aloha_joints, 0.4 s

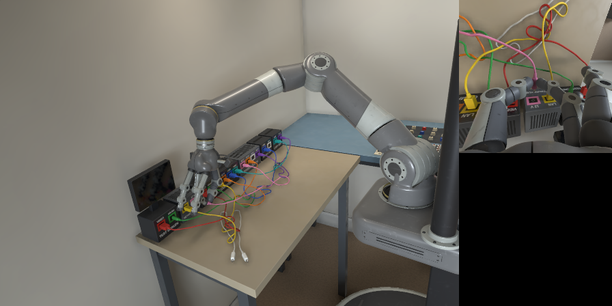R joints 20 51 70 89 -62 78 -63, 597 295 78, -3 21 -98, -7 97 21, 5, tips 0 -17 175, 30 96 176, 0 11 177, -30 96 176. Torso joints 606. Base. Camera -143 940 653, 63 -67 -40, -76 -64 -13
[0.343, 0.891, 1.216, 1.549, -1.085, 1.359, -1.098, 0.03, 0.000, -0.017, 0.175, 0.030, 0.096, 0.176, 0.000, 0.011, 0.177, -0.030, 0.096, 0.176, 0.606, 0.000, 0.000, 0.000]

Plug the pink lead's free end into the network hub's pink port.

[0.318, 0.917, 1.191, 1.506, -1.096, 1.349, -1.106, 0.00, 0.000, 0.006, 0.163, 0.030, 0.096, 0.176, 0.000, -0.023, 0.157, -0.030, 0.095, 0.176, 0.606, 0.000, 0.000, 0.000]
